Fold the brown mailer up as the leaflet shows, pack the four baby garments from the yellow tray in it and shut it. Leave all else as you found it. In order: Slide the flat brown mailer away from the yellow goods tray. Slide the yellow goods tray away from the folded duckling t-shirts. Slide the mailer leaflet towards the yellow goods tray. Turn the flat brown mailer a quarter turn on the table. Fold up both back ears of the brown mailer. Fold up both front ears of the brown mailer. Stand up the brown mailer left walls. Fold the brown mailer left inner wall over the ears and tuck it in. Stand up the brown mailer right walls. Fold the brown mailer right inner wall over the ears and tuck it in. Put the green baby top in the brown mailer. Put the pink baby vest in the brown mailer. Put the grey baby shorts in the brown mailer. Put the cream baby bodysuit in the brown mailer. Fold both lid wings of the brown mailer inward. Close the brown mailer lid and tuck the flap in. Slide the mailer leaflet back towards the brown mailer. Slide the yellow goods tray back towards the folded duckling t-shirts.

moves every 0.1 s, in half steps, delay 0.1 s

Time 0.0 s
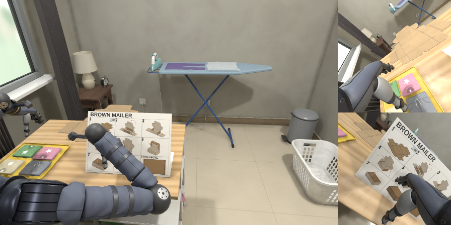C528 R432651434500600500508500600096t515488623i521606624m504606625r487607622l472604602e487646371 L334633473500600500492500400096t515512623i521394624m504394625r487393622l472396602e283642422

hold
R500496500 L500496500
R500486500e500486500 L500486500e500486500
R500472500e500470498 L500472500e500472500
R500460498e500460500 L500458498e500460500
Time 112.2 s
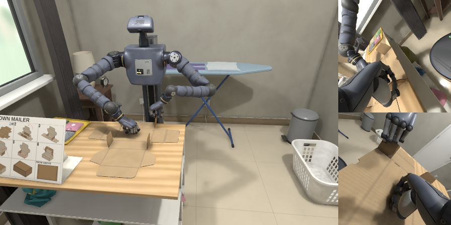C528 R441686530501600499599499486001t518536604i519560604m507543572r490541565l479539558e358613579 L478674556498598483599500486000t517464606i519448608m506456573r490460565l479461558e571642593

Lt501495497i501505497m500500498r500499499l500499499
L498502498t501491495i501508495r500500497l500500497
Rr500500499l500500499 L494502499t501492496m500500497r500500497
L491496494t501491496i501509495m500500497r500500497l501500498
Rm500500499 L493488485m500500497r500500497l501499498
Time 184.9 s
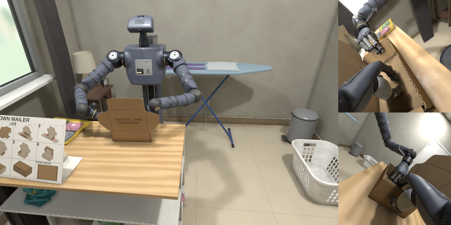C528 R417672534547588493588453494014t516536622i523564625m507564625r489546560l478542551e344638607 L454681530499600499600501491022t515470623i523435625m506433625r490459565l479461559e542642569

R500554500510500519500
R502552500513500524500
R504550499513502524500
R504548499514502522500t502522491m499491496r500499499
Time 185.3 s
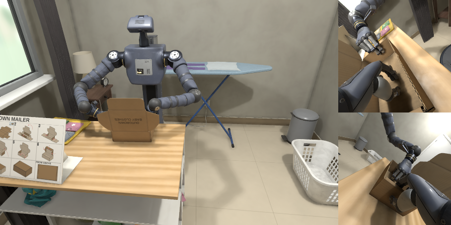C528 R417673533533594493594466494004t517539621i522558623m506558622r489547561l478542551e343635605 L454681530499600499600500491022t514471623i523435625m506433625r490459565l479461559e542642569

R506546499514502520500t502521491
R506544499514500520500
R506544499514500520500r500498499
R508544499512500520500e511492480
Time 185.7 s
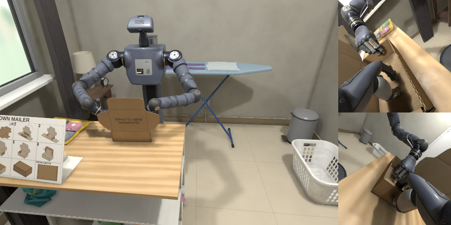C528 R417673533520598495598480492004t516540621i522559623m506559623r489546559l478542551e344631601 L454681531500600499600500491022t514471624i523435625m506433625r490459565l479461559e542642569

R506544499511500518500
R506544499511500514500r500499499
R506544499510500510500
R504536499r500499499
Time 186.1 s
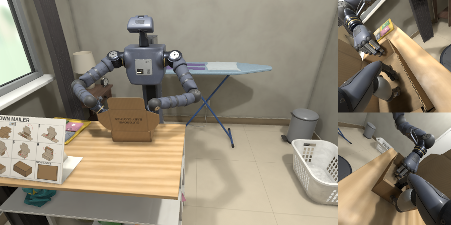C528 R417673533510599496599489492004t517539621i522558623m506558623r489545557l478542551e344628598 L454681531500600499600500491022t514471624i523435625m506433625r490459565l479461559e542642569

R504520499
R504512499
hold
hold
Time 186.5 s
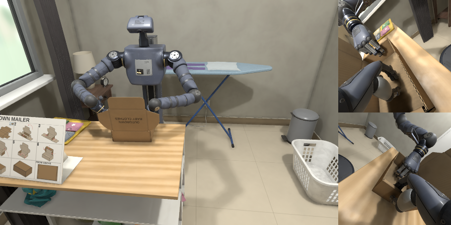C528 R417673534509600498599491492004t516539621i522558623m506558623r489544556l478542551e344628598 L454681530500600499600500491022t515471624i523435625m506433625r490459565l479461559e542642569

R504510499t501516494i500494498m500494497
R504508499t500505498i500498499m500498499
Rt500499500i500501500m500501500
R504508499t500498500i499502500m500502500
R504506499t500497500i500503500m500503500
R504500497i500503500m500503500
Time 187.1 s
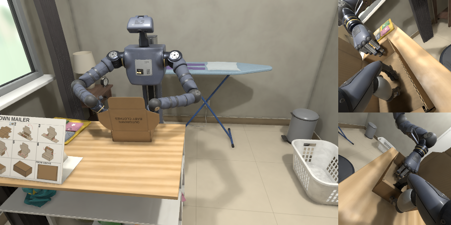C528 R417673534509600499599491492009t516536622i522560623m506560623r490544556l478542551e345628598 L454681530500600500600500491022t515471624i523435625m506433625r490459565l479461559e542642569

R504476497502500502500i500501500r500501500
R503448495t501500500i500499500
R503434495500502502500
R504440497500500502500
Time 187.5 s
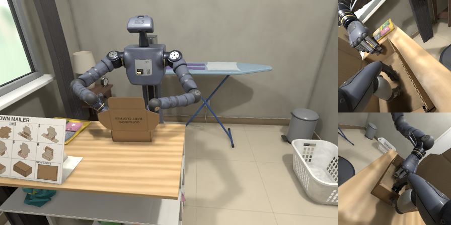C528 R418665534508600500599492492013t516534622i522561623m506563623r490545557l478542551e344624596 L454681530500600500600500491022t515471624i523435625m506433625r490459565l479461559e542642569

R501464496500500502500t500500499m500501500r500499500
Rt499496501i501503501m500503501r500498503l500499501
Rt499494503i501505502m500504502r500496504l501498505
Rt499494503i501505502r500498504l500498504
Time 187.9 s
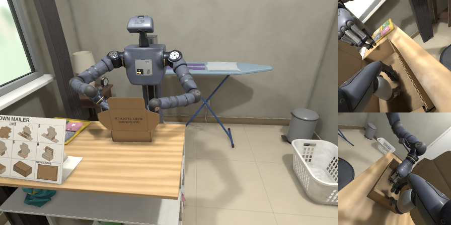C528 R418658534507600499599493491014t516533621i523561624m506564623r490544557l478542551e344622595 L454681530500600500600500491022t515471624i523435625m506433625r490459565l479461559e542642568

R494498499t499492502i500508501m500506501r500498505l501498506e494490501 L504520499
R466478504501500504500t500485500i500515500m500514500r500499505 L504492499
R432458508501502508500t500479500i500520500m500520500r500498503l501500504 L504456499
R415456515504510509500r500500502l500500502 L502424500t500502500r500500501l500500501
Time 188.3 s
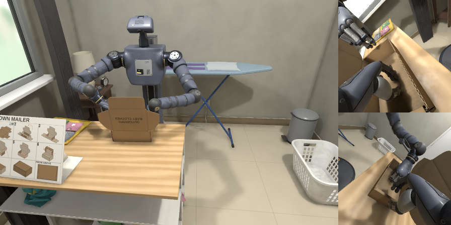C528 R415657534506600500599494491034t515523624i523572625m506572625r490541564l479539557e342620596 L454681530500600500600500491024t515472624i523434625m506433625r490459565l479461559e542642568

R411464522503518508500i500508500r500500501 L500416502
R415480524503526506500 L504418501
R418492521503534506500i500501500 L510422500
R424502520503536504500 L529430501500500502500
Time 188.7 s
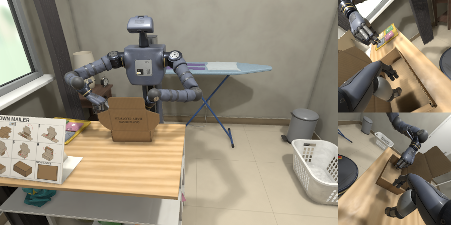C528 R394649539500600502597500475066t515506624i523587625m506587625r490540566l478539559e331613610 L455662530500600500600500491026t515474624i523433625m506433625r490460566l479461560e544634564

R430504519503534504500e470478558 L547440502501500506500
R434504518505534503500e472476560 L565458502501500506500
R436506518505536503500 L576474502501500508500
R434508518502536502500 L580484504501500508500
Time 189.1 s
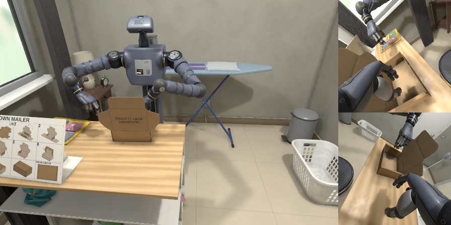C528 R380649542499600504588503453067t515506624i523587625m506587625r490540566l478539559e326610620 L464650530497600500600503491026t515474624i523433625m506433625r490460566l479461560e551630566

R434506518502534502500 L580488504501500508500
R434506518503534504500 L580486504501500508500
R435508520503534504500 L582486501501500508500
R434506518502534502500 L582488501501500506500
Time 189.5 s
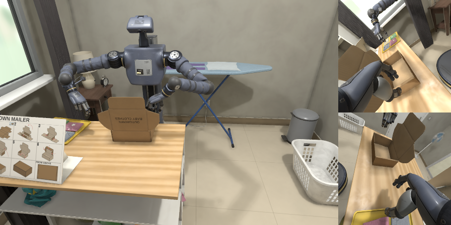C528 R363651547498600507570506429067t515506624i523587625m506587625r490540566l478539559e321605636 L483646531489599501599511492026t515474624i523433625m506433625r490460566l479461560e568628577

R434506518502536502500 L580488504501500506500
R434506518503536504500 L580486504501500508500e546476542
R434506518505534503500 L576486502501500508500e542476539
R434506518505534503500 L547492500e522486522
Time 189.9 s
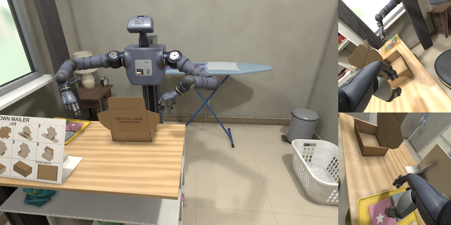C528 R351652551499600509551508415067t515506624i523587625m506587625r490540566l478539559e320601643 L499644532484599501598516492026t515474624i523433625m506433625r490460566l479461560e576625584

R434508518502536502500 L514498499
R432508518502536502500
R432508518503534504500
R435506520503534504500
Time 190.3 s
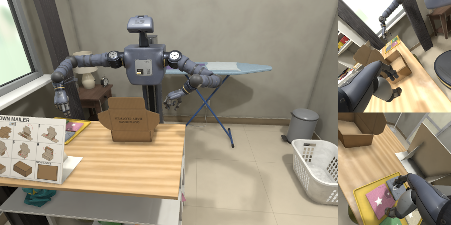C528 R334653555501599512523511403067t515506624i523587625m506587625r490540566l478539559e320596652 L504643532483598501598517492026t515474624i523433625m506433625r490460566l479461560e579623587

R434506518503534504500
R434506518503534504500
R434510518502536502500
R434516518502536502500
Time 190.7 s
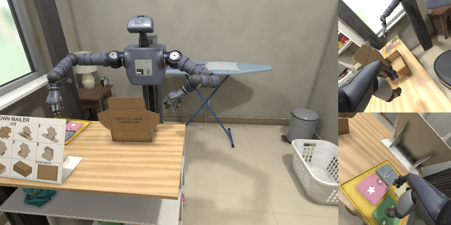C528 R322655559502599514501514401067t515506624i523587625m506587625r490540566l478539559e321594655 L505643532483598501598517492026t515474624i523433625m506433625r490460566l479461560e579623587

R436524518505534503500
R452550515503524504500
R471570509500516502500
R487550504
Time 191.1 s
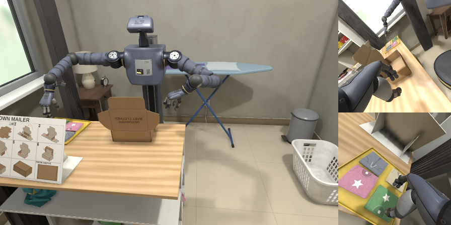C528 R308663563504599515476516404067t515506624i523587625m506587625r490540566l478539559e321594656 L505643532483598501598517492026t515474624i523433625m506433625r490460566l479461560e579623587

R496518501
hold
hold
hold
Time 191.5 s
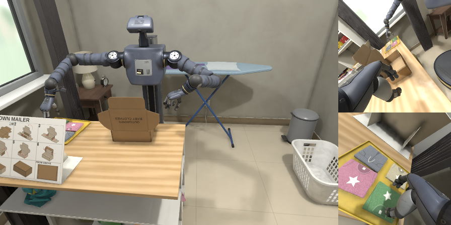C528 R307668563504599515474515405067t515506624i523587625m506587625r490540566l478539559e321595656 L504643532483598501598517492026t515474624i523433625m506433625r490460566l479461560e579623587

hold
R498498502
R499496504 L500498502
R500496502
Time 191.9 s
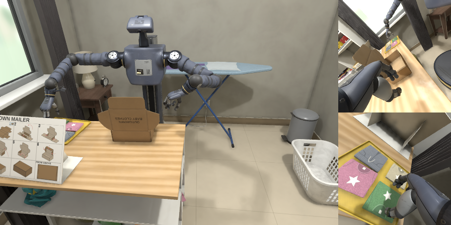C528 R307667563504599515474515405067t515506624i523587625m506587625r490540566l478539559e321595656 L504643532483598501598517492026t515474624i523433625m506433625r490460566l479461560e579623587

hold
hold
R500518500502500500500
R502534502504500499500
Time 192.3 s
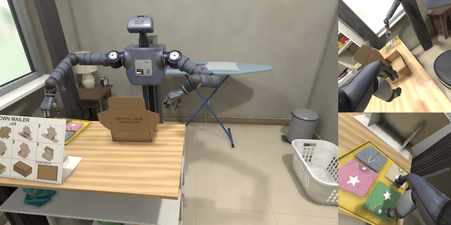C528 R307667563504599515474515405067t515506624i523587625m506587625r490540566l478539559e321594656 L504642532483598501598517492026t515474624i523433625m506433625r490460566l479461560e579623587

R502542502
R502538500504498499500
R502528500506498499500
R502518498508500497500
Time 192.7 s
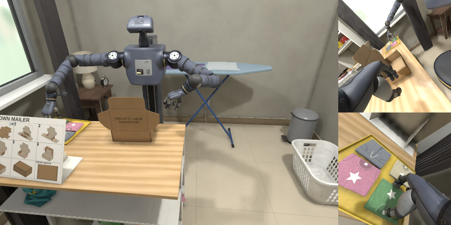C528 R307676564505598518475519405067t515506624i523587625m506587625r490540566l478539559e320597653 L504642532483598501598517492026t515474624i523433625m506433625r490460566l479461560e579623587

R499512496504500499500
R497512496498500500500m500500501
R498512498492500501500
R500514502489500504500
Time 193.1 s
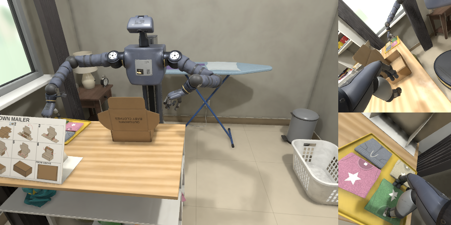C528 R307677562505598518475518405067t515506624i524588625m506588625r490540566l478539559e320599651 L505642532483598501598517492026t515474624i523433625m506433625r490460566l479461560e579623587

R501514504489500504500
R501514504490500502500
R500512500
R500512500502500500500
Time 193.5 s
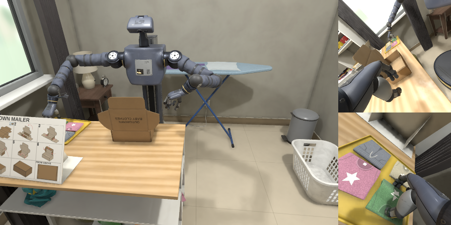C528 R307679562503600509474510404068t515505624i523588625m506588626r490540566l478539559e320597654 L505642532483598501598517492026t515474624i523433625m506433625r490460566l479461560e579623587

R500514498504500499500
R500512500504500499500
hold
Rt501502501
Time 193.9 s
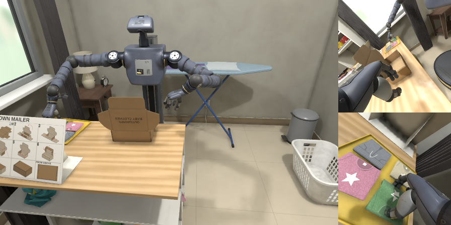C528 R307679561503599512474512404069t515504624i523588625m506588625r490540566l478539559e320598652 L505642532483598501598517492026t515474624i523433625m506433625r490460566l479461560e579623587

Rt501503501
R498512502
hold
Rt501506500i500498500m500498500
R501508504498500500500t501517499i500492500m500492499r500500498l500501498
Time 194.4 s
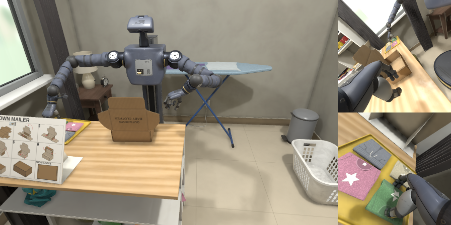C528 R307679561503599512474513404068t515504625i524588625m506588625r490540566l478539559e320598652 L505642532483598501598517492026t515474624i523433625m506433625r490460566l479461560e579623587

R501504506496500501500t502529497i499486499m500486498r500500497l501500497
R501504506t503536494i499483498m500484497l501501497
R501506506496500501500t503535492i499484497m500484496r500500497l501501498
R501510504t502526493i499486498m500486498r500500497l501500498
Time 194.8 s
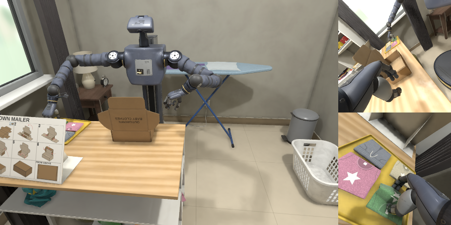C528 R307679563503599511474511404030t516527622i523572624m506572623r490540563l479540556e320597654 L505642532483598501598517492026t515474624i523433625m506433625r490460566l479461560e579623587

R501508504t500510498i500489498l500500498
R501506506502500500500t500508499i500489498m499491499r500500497l500500498
R501508508t500511497i499488498m499490498l500500498
R501508508t500513496i499488497m499489497r500501498l500501498
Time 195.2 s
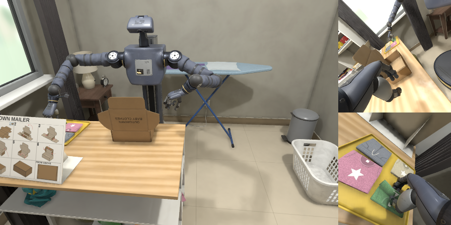C528 R307679563503599510474511404013t517537621i523565624m506565623r490540560l479540554e320596654 L505642532483598501598517492026t515474624i523433625m506433625r490460566l479461560e579623587

R502508510504500499500t501516494i499487496m500488496
R502508512506500499500t501518493i499487496m500488496r500501499l500501499
R502508510t501520492i498486496m500488496r500501499l500501499
R502508510506500497500t501521492m499487496
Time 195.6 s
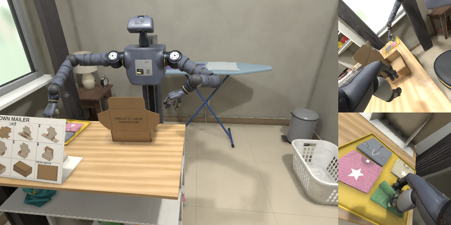C528 R308679564503599513474513404010t516537622i523562624m506562623r490541558l478541552e320596655 L505642532483598501598517492026t515474624i523433625m506433625r490460566l479461560e579623587

R502508510506500497500
R502508510506500499500t501522491r500501499l500500499
R502508510508500499500
R502506510
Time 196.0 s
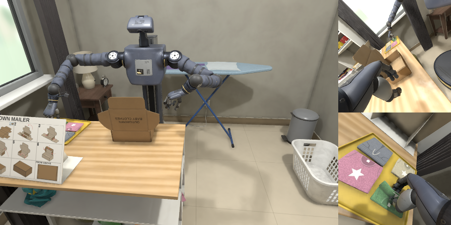C528 R308678566504599516474516405009t516536622i522561624m505560624r490542557l478542551e320596655 L505642532483598501598517492026t515474624i523433625m506433625r490460566l479461560e579623587

R501504508506500499500
R502504510506500499500
R501502508506500497500
L500500500
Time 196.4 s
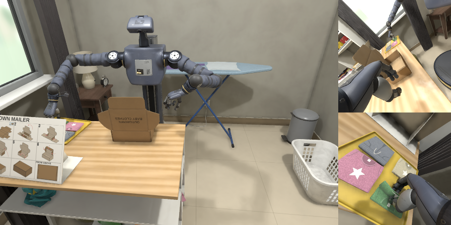C528 R308678567505598519475520405010t516536622i522561624m505560624r490542557l478542551e320596655 L505642532483598501598517492026t515474624i523433625m506433625r490460566l479461560e579623587

hold
hold
R498500500
Rm500488494r499501499
hold
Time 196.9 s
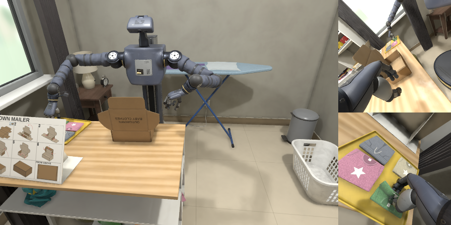C528 R308678568506598521475521406010t516536622i522561624m505560624r490542556l478542551e320596654 L505642532483598501598517492026t515474624i523433625m506433625r490460566l479461560e579623587

hold
R500490502
R500478500
R500454500
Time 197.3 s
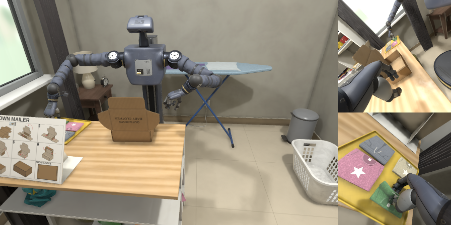C528 R308677568506598521475521406010t516536622i522561624m506560624r489543556l478542551e320596655 L504642532483598501598517492026t515474624i523433625m506433625r490460566l479461560e579623587

R502434500
R502416500
R500412500
R500444500t500523490
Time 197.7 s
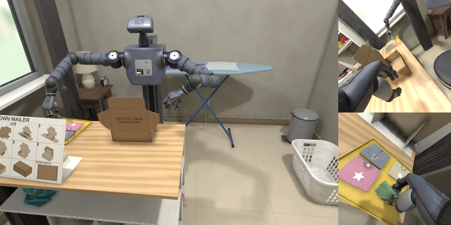C528 R308664568506598520475521406010t516536622i522561624m506560624r489543556l478542551e321593658 L505642532483598501598517492026t515474624i523433625m506433625r490460566l479461560e579623587

hold
hold
hold
R500500500
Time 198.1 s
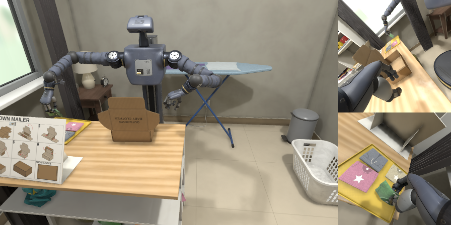C528 R308657568506598521475521406010t516536622i522560624m506560624r489543556l478542551e321591659 L504642532483598501598517492026t515474624i523433625m506433625r490460566l479461560e579623587

hold
R504478499500498500500
R511440496500494500500
R527428491498486500500
